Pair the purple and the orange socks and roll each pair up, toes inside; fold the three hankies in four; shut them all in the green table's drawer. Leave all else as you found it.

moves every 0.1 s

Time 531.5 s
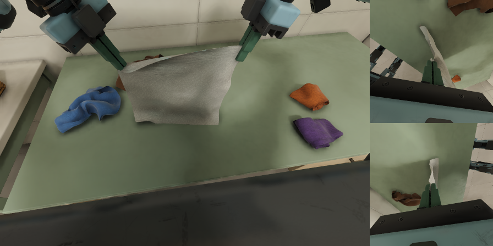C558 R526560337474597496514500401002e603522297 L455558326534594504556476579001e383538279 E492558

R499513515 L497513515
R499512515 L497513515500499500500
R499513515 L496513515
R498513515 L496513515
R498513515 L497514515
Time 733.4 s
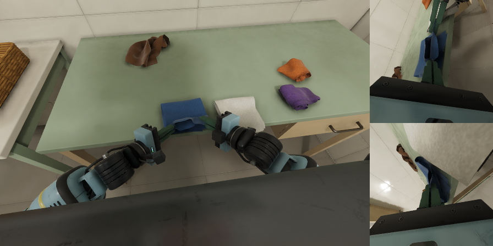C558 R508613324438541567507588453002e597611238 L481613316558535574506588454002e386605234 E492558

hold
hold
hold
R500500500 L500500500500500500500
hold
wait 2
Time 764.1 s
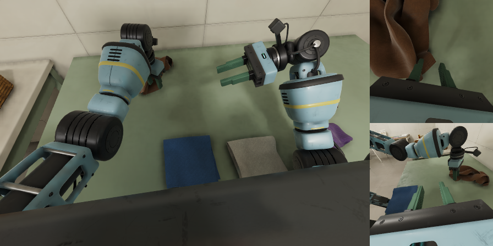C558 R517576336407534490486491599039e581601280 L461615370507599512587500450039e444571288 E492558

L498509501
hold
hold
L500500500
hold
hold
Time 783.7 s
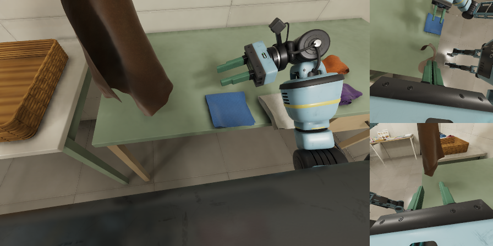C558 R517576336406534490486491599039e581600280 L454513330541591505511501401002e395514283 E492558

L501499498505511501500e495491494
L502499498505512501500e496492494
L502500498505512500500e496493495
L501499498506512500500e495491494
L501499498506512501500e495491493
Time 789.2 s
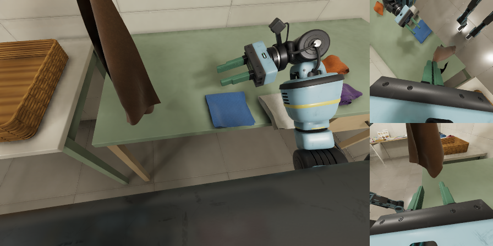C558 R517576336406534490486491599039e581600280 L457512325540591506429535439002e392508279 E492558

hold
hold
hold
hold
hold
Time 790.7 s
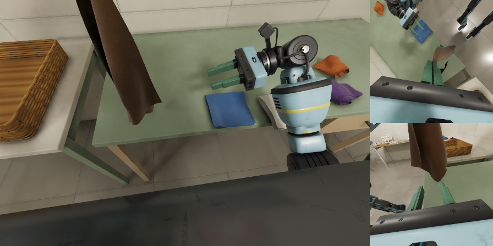C558 R510576333406531488485493599039e578603279 L457512325540591506429535439002e392508279 E492558

R480500490498498503500
R479500490498499502500e486507496
R479500490498499502500
R479501490498498503500
R480501490498498503500
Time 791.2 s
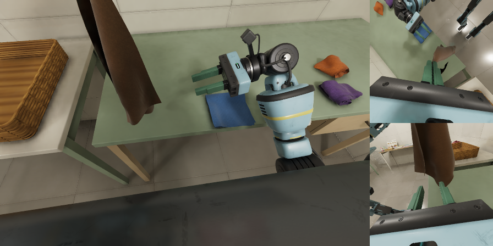C558 R498576327405525483482496598039e571606277 L457512325540591506429535439002e392508279 E492558

R480501490498499503500
R479500490498499503500
R479500490498499502500
R479500491498499502497e485505496
R480501491498498503500e484505495
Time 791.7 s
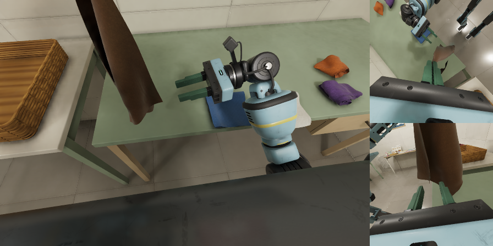C558 R487576321404520481480499598039e564609274 L457512325540591506429535439002e392508279 E492558

R481501491498498503500
R488501494
hold
hold
hold
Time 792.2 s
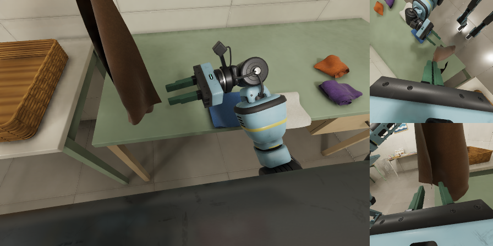C558 R481577319404517479478500598036e560610273 L457512325540591506429535439002e392508279 E492558

hold
hold
hold
hold
hold
R500500500508499502500
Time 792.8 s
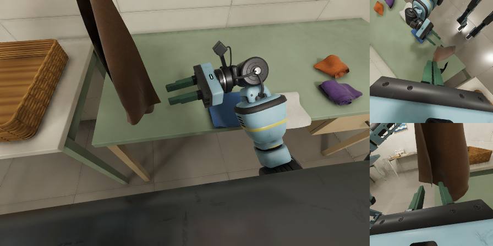C558 R481577319404517479478500598036e560610273 L457512325540591506429535439002e392508279 E492558

R501500500515498504500
R501501500518498505500
R501501500519498504500
R501501500519498504500
R501501501518498505500e498502497
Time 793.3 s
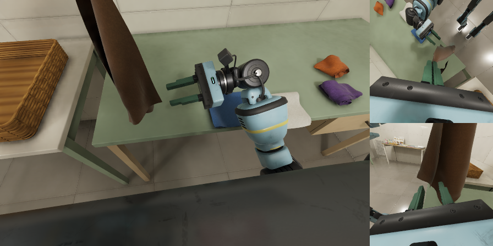C558 R482577319403516480476468591036e561610272 L457512325540591506429535439002e392508279 E492558

R502501501518498505500
R501501500518498505500
R501501500518498504500
R501501500518498504500
R501500500519498505500
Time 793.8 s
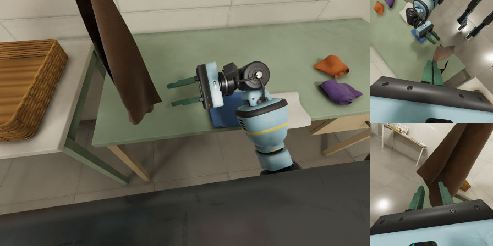C558 R482578319403514481476437574036e561611271 L457512325540591506429535439002e392508279 E492558

R501501500519498505500e497502497
R501501500519498504500
R500501500518498504500
R501501500518497505500
R501501500518497505500
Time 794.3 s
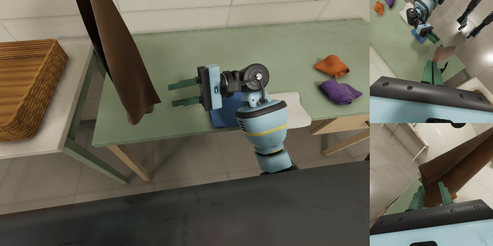C558 R483578319403511480481412544036e561612270 L457512325540591506429535439002e392508279 E492558

R501501500518498504500
R500500500518498504500e497501498
R500500499518498505500
R500501500519498505500
R500501500519498504500
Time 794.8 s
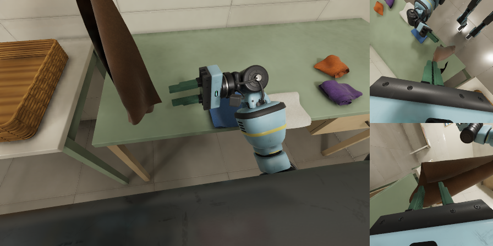C558 R483579319403509480488401511036e560612269 L457512325540591506429535439002e392508279 E492558

R500501500518498505500
R500500500517500506500
R500500501516503508500
R500499501517504509500e492507486
R500500500517504509500
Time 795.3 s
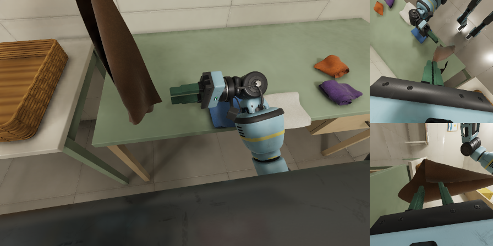C558 R483579319401503484500402482036e558614265 L457512325540591506429535439002e392508279 E492558

R500499501516504509500
R501500501516504509500
R501499501516504509500
R500499500516504509500
R500499500516504509500
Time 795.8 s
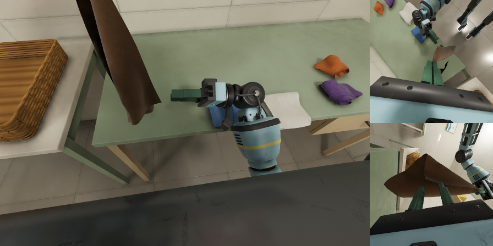C558 R483578319401489490515415450036e555617259 L457512325540591506429535439002e392508279 E492558

R500500501516504509500
R500499501516504509500e487502491
R501499500516504509500
R501499499516503509500
R501499500517504509500
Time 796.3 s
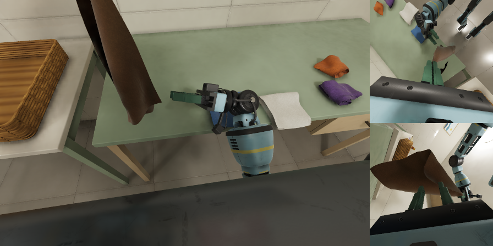C558 R483578320403476491523434428036e549618254 L457512325540591506429535439002e392508279 E492558

R500499500516504509500
R500500499516504509500
R500499499516504509500
R501500500516504509500
R501500500517504509500e488498501
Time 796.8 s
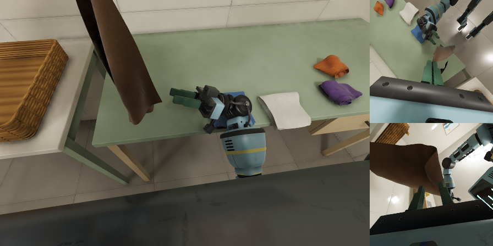C558 R484577319408462489526463411036e544618253 L457512325540591506429535439002e392508279 E492558

R501499499517503508500
R500499498516503508500
R501499498516504509500
R501500499516504509500
R500500499515503508500
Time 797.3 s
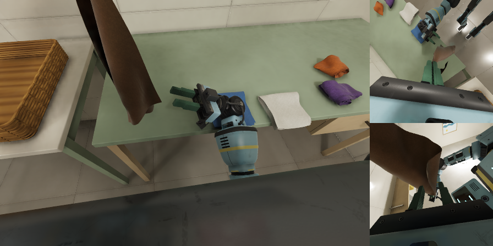C558 R484577319415451481522500403036e540617254 L457512325540591506429535439002e392508279 E492558

R500500499510502506500
hold
hold
hold
R499500500500500493500
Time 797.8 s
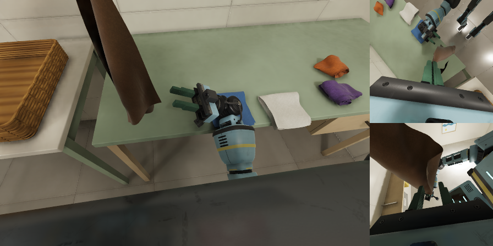C558 R484577318417449479521506402036e538616255 L457512325540591506429535439002e392508279 E492558

R498500500501501486500e510501505
R497500500502501484500
R496500499502501484500
R496501499502501484500
R496502499501501484500
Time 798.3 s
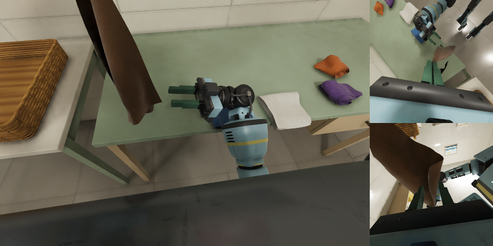C558 R482577318405477479521503402036e545616259 L457512325540591506429535439002e392508279 E492558

R496502499501500485500
R496502499502500485500
R495503499502501484500
R495503499502501485500
R495502499501500491500
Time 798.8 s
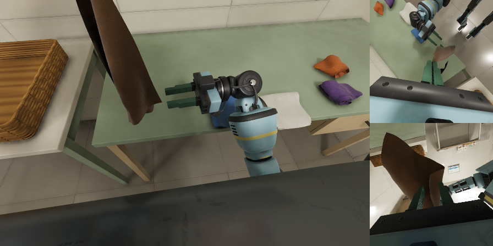C558 R480579318402505479521500402036e552614265 L457512325540591506429535439002e392508279 E492558

R494500499
R491500498
R489500497e491500498
R488501497e490500497
R488501497e491500498
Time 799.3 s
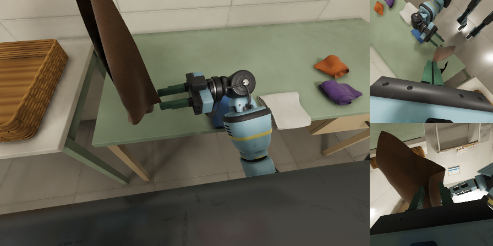C558 R475579316402506479521500402036e549614265 L457512325540591506429535439002e392508279 E492558

R487501497
R487501497
R491501499
hold
R500500500
hold
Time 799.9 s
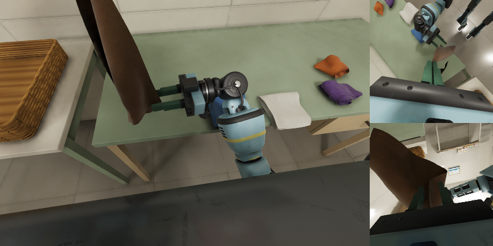C558 R470579316402506479521500402036e547614265 L457512325540591506429535439002e392508279 E492558

R500500500500500500464
R500500502
R500500503
R500500502
hold
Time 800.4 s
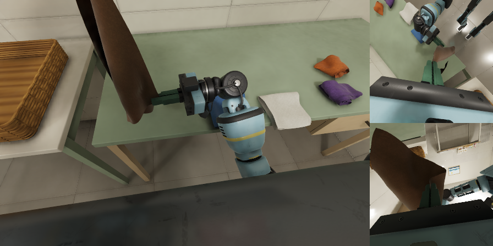C558 R470579316402506479521500402002e547613265 L457512325540591506429535439002e392508279 E492558

hold
hold
hold
hold
hold
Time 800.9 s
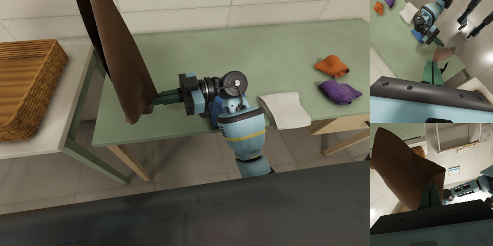C558 R470579316402506479521500402002e547613265 L457512325540591506429535439002e392508279 E492558

hold
hold
hold
hold
hold
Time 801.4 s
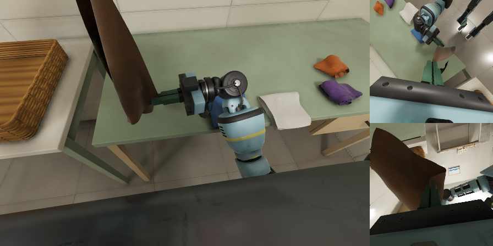C558 R470579316402506479521500402002e547613265 L457512325540591506429535439002e392508279 E492558

hold
hold
hold
hold
hold
hold
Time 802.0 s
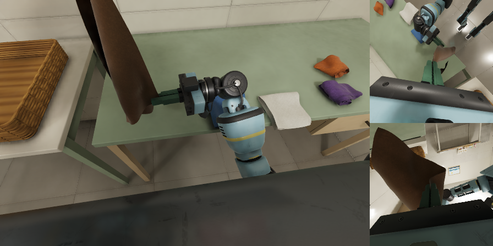C558 R470579316402506479521500402002e547613265 L457512325540591506429535439002e392508279 E492558

hold
hold
hold
hold
R501500500500500499500
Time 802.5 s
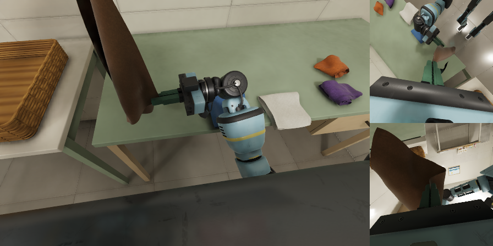C558 R470579316402506479521500402002e547613265 L457512325540591506429535439002e392508279 E492558

R506499500500500496500 L497503497499497499500
R513499499501500494500 L495506494497495498500
R516498498502501493500 L493507493496494498500
R516498498502501492500 L493507493496493498500e487504493
R515497498501500492500 L493507493496493498500
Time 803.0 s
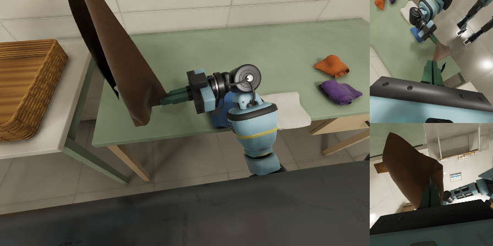C558 R477579316404518480520500402002e552613268 L454515322543590505437534430002e387511277 E492558

R514497498501500492500 L494507493496494498500
R514497498501500492500 L493508494496493498500
R514496498501500492500 L493507494496493498500
R513495498502500492500e508494510 L493506493496493498500
R512494498502501492500 L494506493496494498500
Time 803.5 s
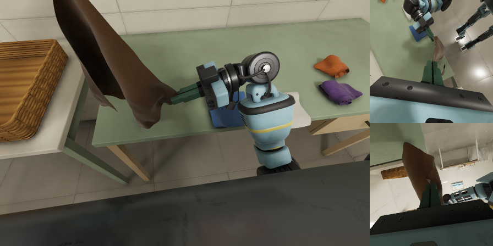C558 R485576315407533481520499402002e559610273 L451519319545589504447531421002e381514273 E492558

R512493498501501492500 L494507493496494498500
R512493498501500492500 L493508493496493498500
R511492498502500492500 L493507494497493498500
R511492498502500492500e515488515 L493507493497493498500
R510492498501500492500e518485516 L494507493496493498500
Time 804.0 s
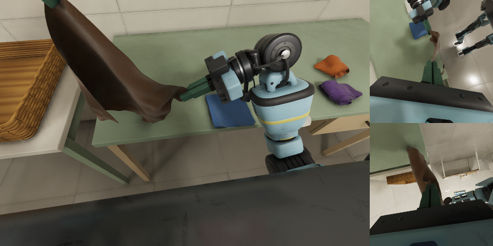C558 R491572314413547483519499402002e565605280 L447523315548588505459527413002e375517269 E492558

R510491498501501492500e517484516 L494507493496493498500
R509490498501501492500e515483516 L493507494496493499500
R508490498501500492500e514482516 L493507493496494499500
R508489498501500492500e513481516 L494506493496494498500
R508489498502500492500e513480515 L494507493496493498500
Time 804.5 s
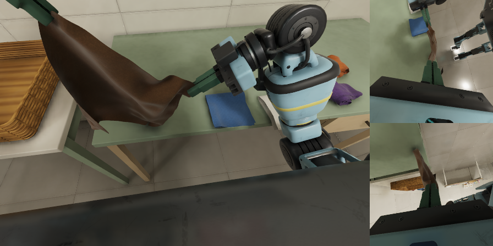C558 R496567313421560485517499401002e573595289 L444526311550586504471522407002e370520265 E492558

R507489497502500493500e515478515 L494507494496493498500
R506489497501500492500e517474516 L494507493496493498500
R505489498501500492500e517471516 L494507493497493498500
R505487498501500492500e515469516 L493507493497493498500
R504487497501501492500e513469515 L493507493496493498500
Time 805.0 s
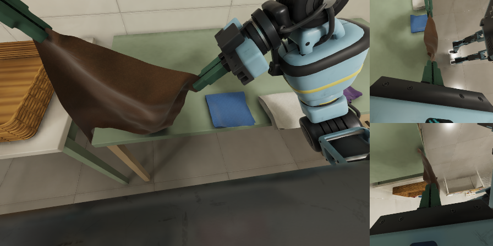C558 R499560312431571487517499401002e581581297 L440530308553585506484516403002e365523259 E492558

R503487497501501492500e510469514 L494507494496493498500
R502487497502500493500e508468512 L494507494496494498500
R502486497502500492500e506466512 L494507493496494498500
R502486498501500492500e506465511 L494507493496493498500
R502486498501501492500e505465509 L493507493496493498500
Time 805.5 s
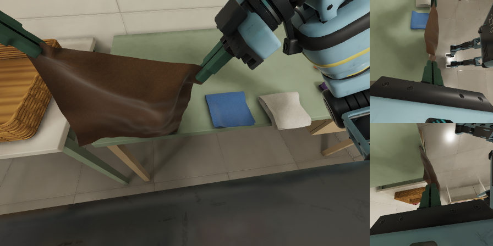C558 R500553311442581490516499401002e585563304 L437534304555583506497509400002e360526253 E492558

R502486497501501492500e503466508 L493507493497493498500
R501486497502500492500e501466507 L494506494497493498500
R499485497502500492500e500465506 L494507493496493498500
R498484497501501492500e497464505 L494506493496494498500
R497485497501501492500e492468505 L494507493496494498500
